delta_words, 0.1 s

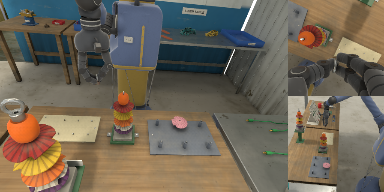R -154 324 533, 0 100 0, -92 0 -39, 0, tips 0 -10 175, 15 10 178, -15 8 178. Base. Camera 655, 5 60 80, 100 -9 0

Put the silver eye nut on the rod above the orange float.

R right 45 up 12 away 1 ccw 16t500511495i500490496m500490496 B500500500
